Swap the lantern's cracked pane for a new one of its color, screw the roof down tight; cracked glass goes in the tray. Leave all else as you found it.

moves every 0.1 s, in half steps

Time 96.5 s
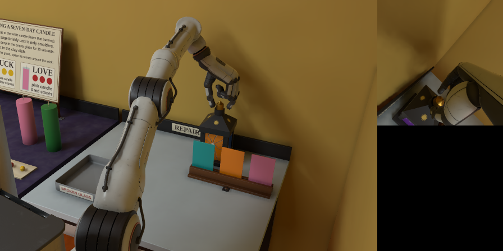C527 R537640579500600500598500482022t521536676i522597678m509562605r486557594l470556584e478595481

hold
hold
R500500496
hold
R500498496
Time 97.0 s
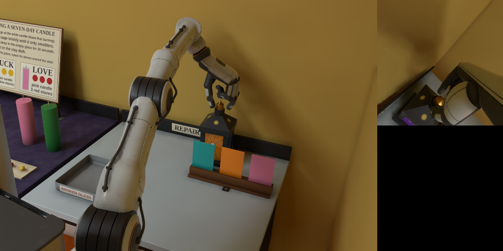C527 R537640579500600500598500482022t521536676i522597678m509562605r486557594l470556584e478594480

hold
hold
R500496496t500503500i500498500
R498492495t500505500i500496500
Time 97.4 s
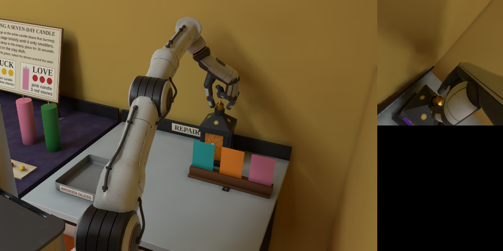C527 R537640578500600500598500482020t521537676i522596678m509562605r486557594l470556584e478594480

R496490494t500505500
R496490494t500504500i500496500
Rt500504500i500496500
R500496496i500496500
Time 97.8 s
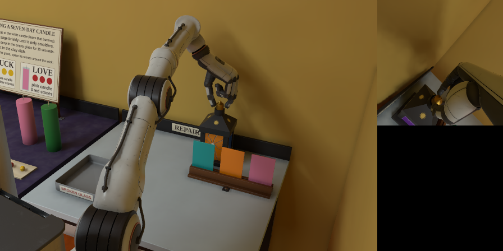C527 R536639578500600500598500482013t522542677i522592678m509562605r486557594l470556584e478593480

Rt500504500i500496500
R502498496500498500500t500498500i500496500
Rt500501500i500499500
Rt500512497i501489497m500500498r500500498l501500498
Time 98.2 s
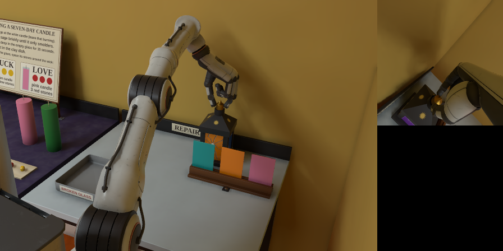C527 R536639578500600499599500483011t522542677i522589678m509562605r486557594l470556584e478593479

R499498497502498501500t502525492i503478492m500499495r500500496l501500496
R500498496502496501500t503533488i505470488r500500496
R500498496500496500500t503531489m500500495r500500496l501501496
R502496496500494500500t502531489m500500495r500500496l501501496
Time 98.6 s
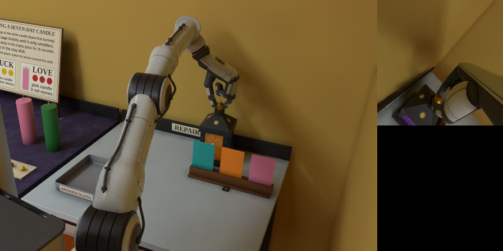C527 R536639578500600500599500485007t522545676i522587678m509561600r486557589l470556580e478591478

R502496496500478500500r500501496
R502496496500458500500m500500496r500501496l500501497
R502496496503446499500m500500496r500501496l500501497
R502498495504440500500
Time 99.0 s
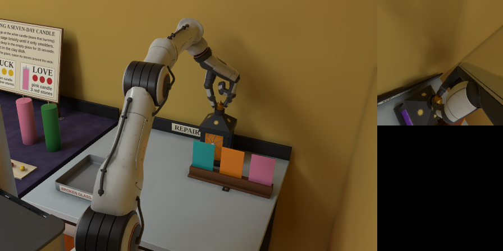C527 R536639578500600499599500513008t522545676i522587678m510562595r486558584l470557576e477581469

R502498495504436502500m500500496r499501496l500501497
R502496495502436501500
R502496495503460499500t503531489m500501497r499502498l500501498
hold
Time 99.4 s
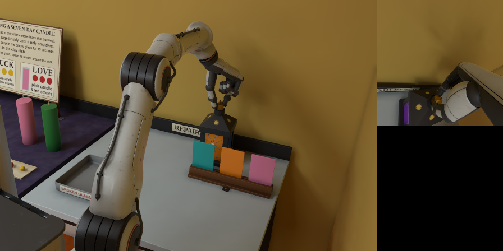C527 R536639578501600499585500553008t522545676i522587678m510562590r486559580l469559573e477572458

Rm500502498r500502499
R502496496502500501500
hold
hold
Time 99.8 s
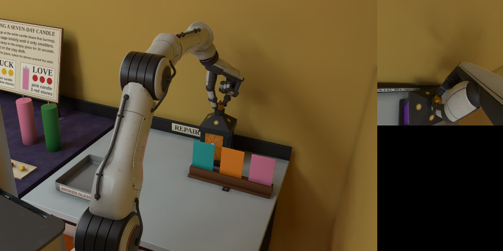C527 R536639578500600500585500553009t522545676i522587678m510564589r486560580l469559572e477572458

R502498496500490500500t502529490i505473490r500501499
R502498496500478500500t501525492i504477492l500501500
R502498496502462501500t501522493i503479493
R502498496502448501500t501520494i501481494
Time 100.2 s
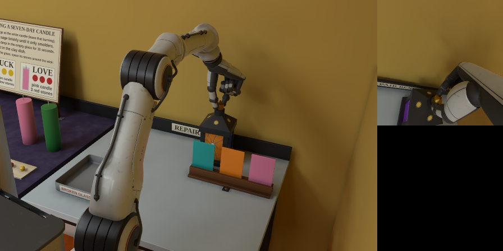C527 R536639578500600500572500569009t522545676i523588678m510564589r486561579l469560572e478570455

R502498496502446501500t501518495i502483495
R502498496502450501500t501517495i502484495
R502498496502454501500
R502498496501454503500t500516495
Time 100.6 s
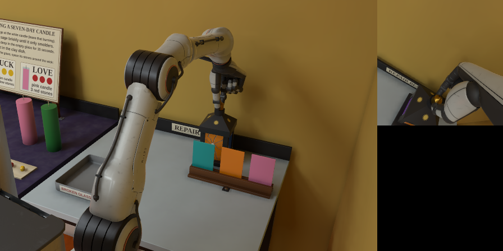C527 R536639578501600499541500591009t522545676i522588678m510564589r486561579l469560572e481569452

R501498498501456503500i502485495
R501496498502456501500t500515496
R502496496502454501500
R502496496501450503500
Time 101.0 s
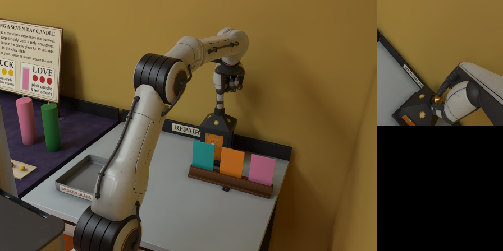C527 R536639578501600499508500600009t522545676i522588678m510564589r486561579l469560572e486572454

R501496498501448503500i502486496
R501496498501444503500
R501496498501440503500t500515496
R501496498501440503500
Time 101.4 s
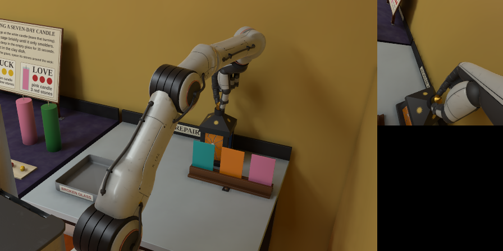C527 R536639578501600500471501596010t522545677i522588678m510564589r486561579l469560572e494580461

R501496498501450503500
R501496498501460503500
R501494498499466502500
R501496498499474502500
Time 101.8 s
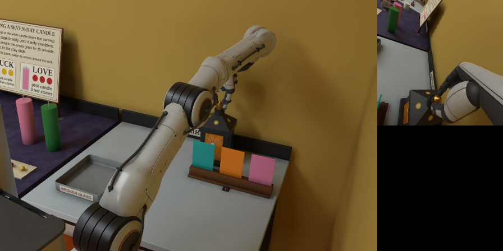C527 R536639578501600500440500580010t523545677i522588678m510564589r486561579l469560572e502594470

hold
hold
hold
hold
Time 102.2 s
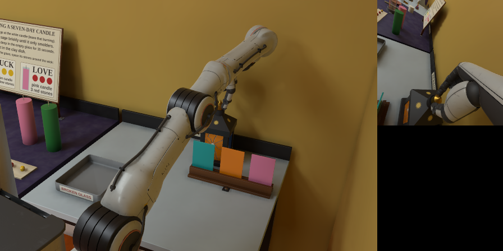C527 R536639578500600500438500578010t523545677i522588678m510564589r486561579l469560572e504599472

Rt499507498i501493498
Rt500499500i500499500
R501496498500506500500i500501500
R501496498500514500500t500499500i500501500
R500496496500526500500t500498500i500502500
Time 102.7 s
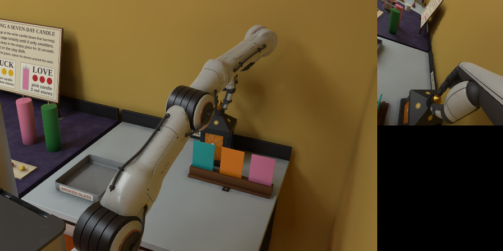C527 R536639578500600499442500582012t524543677i522590678m510564589r486561579l469560572e503596471

R498498495500538500500t500497500i500503500
R497498497503546499500t500497500i500503500
R498498499503554499500
R499498497501560498500t499499500m500499506r500498505l501498504
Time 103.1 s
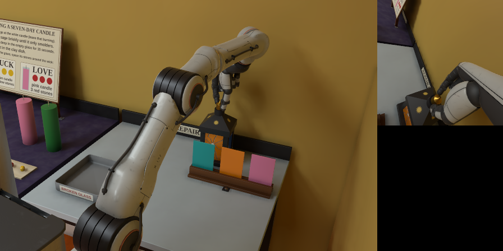C527 R536639578499600500467500594017t523540677i522593678m510564589r486561579l469560572e495581461

R499498497501560498500i499500500m499499508l500499505
R499498497502556496500t498499500m499499508r500497510l500498504
R496498498502554496500m499500506l501497505
R496496498499550497500t499500500m500501505r500500505l502497505
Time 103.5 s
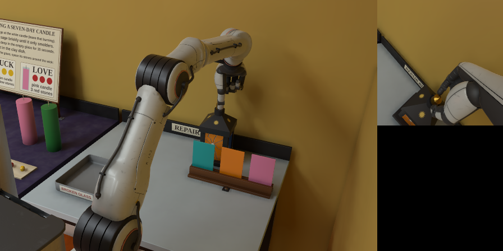C527 R536639578499600500516500599017t522539677i522594678m509562598r486557589l469557578e486572454

R498496499499548497500m500502505r500500503l501500503
R501498498499546497500m500500503r500500503l501500503
R499500497499548497500m500500503
R498498499499550497500l500500503
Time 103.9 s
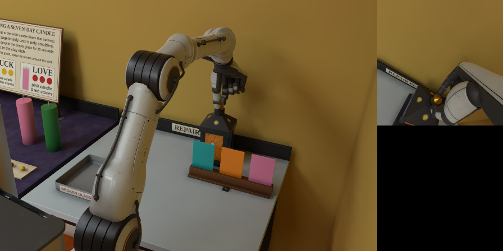C527 R536639578499600500547501589017t522539677i522594678m509563602r486558593l470556582e481569452

R498498499499554497500m500500502r500500501l500500502
R499500497499560497500m500499502
R499500497497570497500
R498498499497578497500
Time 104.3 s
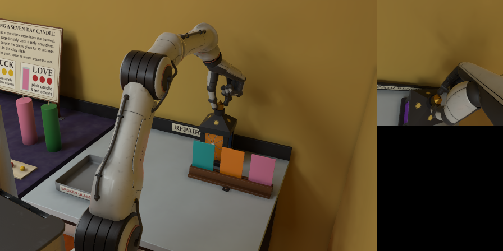C527 R536638578499600501584500555017t522539677i522594678m509562605r486558594l470556584e477571457

R498498499496580498500
R500500500496576498500
R500500500496564498500
R498500499496554498500
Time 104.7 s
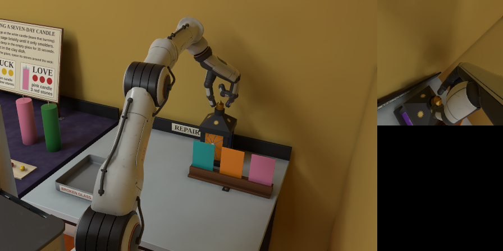C527 R536638578500600501600500501017t522539677i522594678m509562605r486558594l470556584e477583472

R497500497497540501500
R497502497497520501500
hold
hold
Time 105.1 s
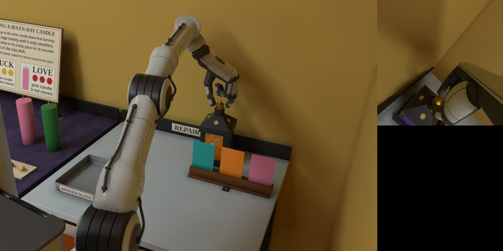C527 R536638578500600501598500483017t522539677i522594678m509562605r486558594l470556584e478592479

hold
R500500496t500506500i500494500
R500500496
Ri501494500
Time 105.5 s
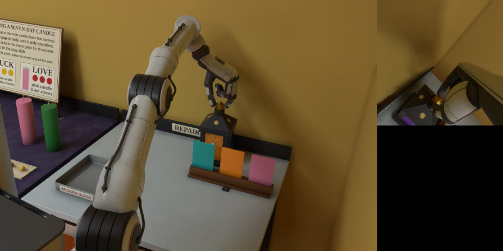C527 R536639578500600500599500483011t522543677i522590679m509562605r486558594l470556584e478592479

Rt500501499i500498499
Rt500506498i501492498m500500499r500500499l500500499
R501500498500498500500t501512496i502487496m500500495r500500496l501500496
R499498497500496500500t501516496i502484496
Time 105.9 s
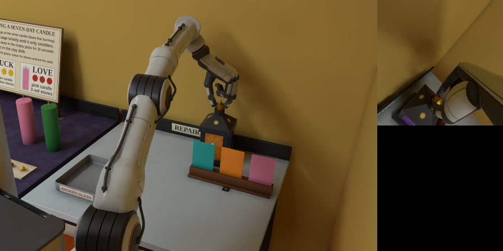C527 R536639578500600500599500483010t522544676i522588678m509562603r486558592l470556583e478592479

R500498496500492500500m500500495r500500496l501501496
R502498496500474500500m500500496r500500496l501501496
R502498496502454501500m500500496r500500496
R500498496502440501500m500500496r499501496l500501497
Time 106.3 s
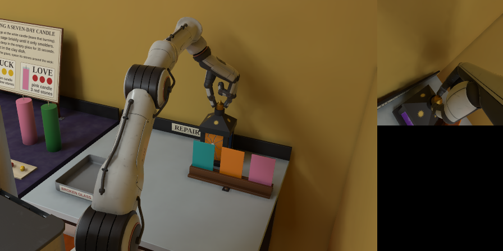C527 R536639578500600499600500503009t522544676i522587678m509562597r486557587l470557578e477584472

R500498496502428501500m500500496r499501496l500501497
R500498496502422501500i502486495m500500496r500501496l500501497
R500498496504420502500m500500496r500501496l500501497
R502498495504424502500m500501496
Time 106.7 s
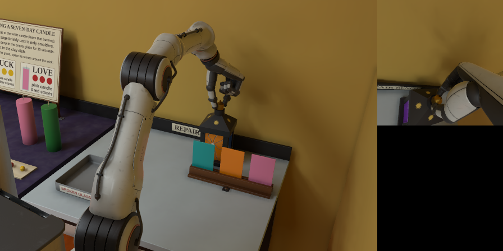C527 R536639578500600498582501557009t523545676i522588678m510562592r486558582l470558574e477572458

R502498495504434502500r499502498l500501498
R502498496504442502500
R502498496505448502500
R502498496504452502500t499514496m500501499r500502499
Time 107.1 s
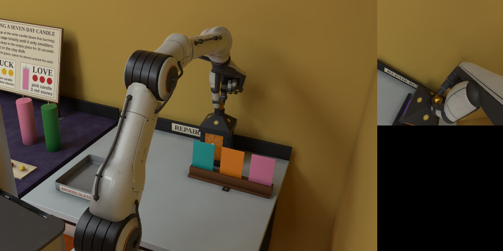C527 R536639578501600499545501589009t523545676i522588678m510563590r486560580l469559572e481570453

R502498496504452502500
R502498496504450502500
R502496496501450503500
R502496496501448503500
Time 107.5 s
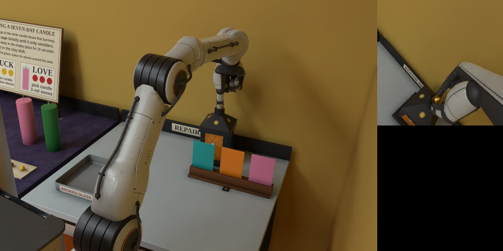C527 R536639578501600499508501600010t522545676i522588678m510564589r486561580l469559572e486572454

R502496496501444503500
R502496496501440503500
R501496498501436503500
R501496498501440503500
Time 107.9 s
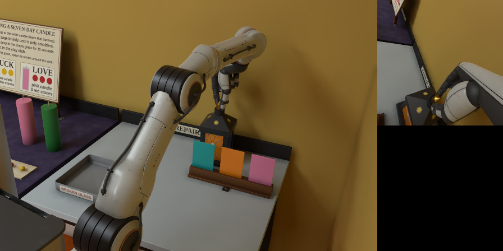C527 R536639578501600500463501593010t523545676i522588678m510564589r486561580l469559572e494581461

R502496496501452503500
R502496496501462503500
R501496498499466502500
R501496498499480502500
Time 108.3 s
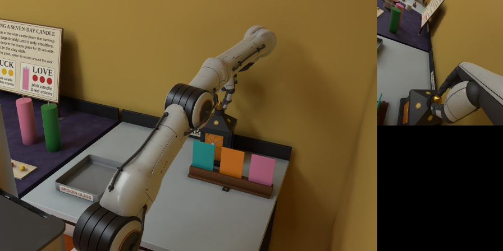C527 R536639578501600500440500580010t523544676i522588678m510564589r486561580l469559572e502595470

hold
R500496496
hold
Rt498511497i502489497
Rt500504499i501496499
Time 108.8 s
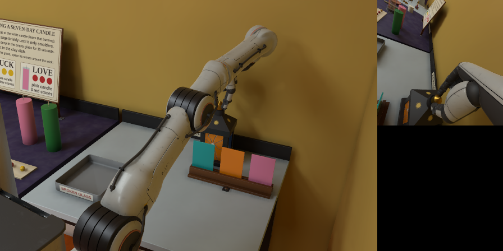C527 R536639578500600500438500579010t523544676i522588678m510564589r486561580l469559572e504598472

Rt500499500i500501500
R500496496500506500500t500499500
R499496497500514500500t500498500i500501500
R499498497500526500500t500497500i500502500
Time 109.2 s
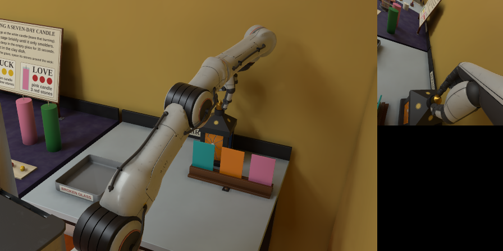C527 R536639578500600500444500583014t523542677i522590678m510564589r486561580l469559572e502595470

R499500497500538500500t500497500i500502500
R497498497501548498500
R497496497501556498500m500498504r500498503l501498503
R499498497503562499500t499499500i500501500m500499505r500497505l500498504
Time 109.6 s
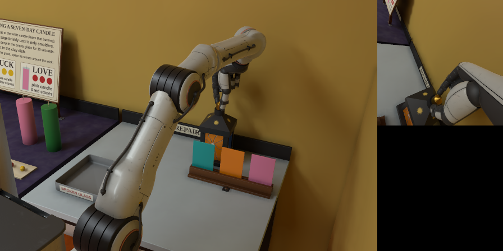C527 R536639578499600499474501597017t523540677i522592678m510564590r486561580l469558573e494580461

R501498498502560496500m499498510r500497509l500500506
R499498497502556496500t498500500m499499506r500498507l501499506
R497498497501552498500t499500500r500500505l501499503
R499498497501550498500t499500500i499500500m500500503r500500503l500500502
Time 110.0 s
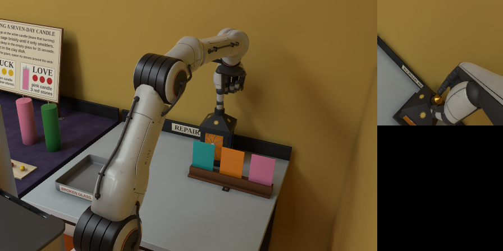C527 R536639578499600500522500598017t522539677i522594678m509561598r486558590l469556580e486572454

R499498497499548497500r500500503l500500502
R499498497499548497500m500500503r500500503
R499498497499548497500m500500503r500500502l500500502
R498498499499550497500m500500503l500500502
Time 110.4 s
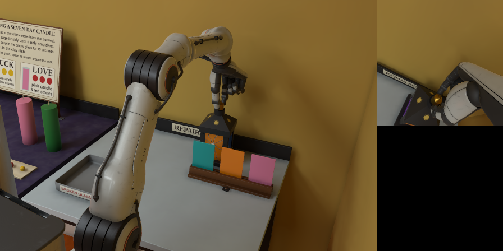C527 R536638578499600500552500586017t521539677i521594678m509561601r486558593l469557582e481569452

R498500499499554497500m500500503r500499501
R499500497497562497500m500501503l501499501
R499500497497572497500l501499501
R500498500497578497500l501499501
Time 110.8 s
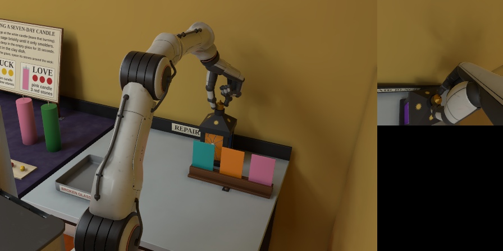C527 R536639578499600501589500546017t521539677i521594678m509562605r486557594l470556584e477571457

R500498500496578498500
R498500499496574498500
R499500497496566498500
R499500497496554498500
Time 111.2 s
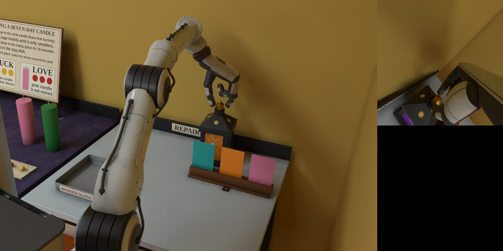C527 R536638578500600501600500500017t521539677i521594678m509562605r486557594l470555584e477584472

R499502497497538501500
R499504497497518501500
hold
hold
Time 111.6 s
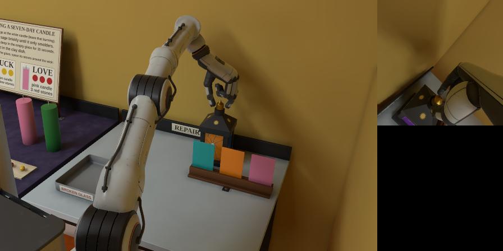C527 R536639578500600500598500482017t521539677i521594678m509562605r486557594l470555584e478593479

R499498497
hold
hold
Rt500505500i501493500
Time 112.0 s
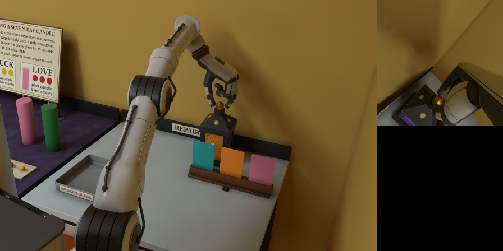C527 R536639578500600500598500482017t521539677i521594678m509562605r486557594l470555584e478593480

hold
Rt500505500i501493500
R500498496500498500500t499500500i500497499
Rt500505499i500492498m500500499r500501499l500500499
